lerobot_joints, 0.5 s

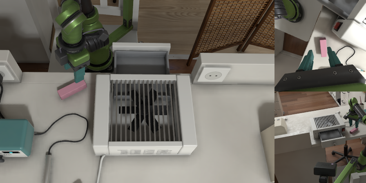R joints 13 -18 -24 94 -57 123 17, 155 -207 83, -2 -13 -99, 99 -15 0, 46. Camera 568 -419 842, -28 35 -89, 72 69 5
{"j1.pos": 13.0, "j2.pos": -18.0, "j3.pos": -24.3, "j4.pos": 93.6, "j5.pos": -56.6, "j6.pos": 123.0, "j7.pos": 16.7, "grip.pos": 49}

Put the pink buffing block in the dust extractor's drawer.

{"j1.pos": 14.3, "j2.pos": -12.8, "j3.pos": -29.2, "j4.pos": 91.0, "j5.pos": -52.2, "j6.pos": 120.0, "j7.pos": 17.9, "grip.pos": 49}
